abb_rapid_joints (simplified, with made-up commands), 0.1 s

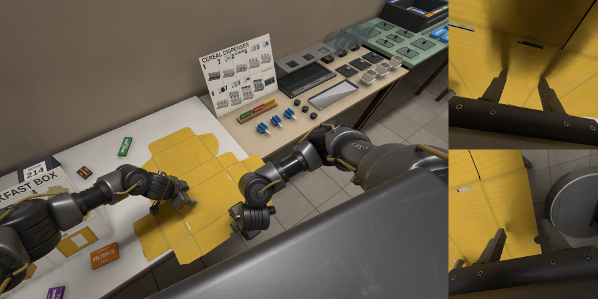R joints 47 29 -107 113 -56 -61 60, 309 -167 24, 24 4 -97, -96 -16 -25, 66. L joints 54 8 -96 69 -40 -17 56, 478 -40 24, 8 -43 -90, 98 17 0, 56. Torso joints 895. Base. Camera 117 -29 801, 53 -23 -81, -40 -92 0
T_ROB_R: MoveAbsJ [47.2,29.5,-106.6,112.7,-55.8,-61.5,59.7], v10, fine, tool0;
T_ROB_R: g_MoveTo 65.7;
T_ROB_L: MoveAbsJ [53.6,8.0,-96.0,69.1,-40.4,-16.8,56.5], v10, fine, tool0;
T_ROB_L: g_MoveTo 56.2;
Set_torso [895.4];
Set_base [0.0,0.0,0.0];

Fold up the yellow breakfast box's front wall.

T_ROB_R: MoveAbsJ [46.8,29.4,-106.7,109.6,-51.4,-60.0,55.2], v150, fine, tool0;
T_ROB_L: MoveAbsJ [52.8,7.2,-96.7,65.9,-39.1,-15.1,54.3], v150, fine, tool0;
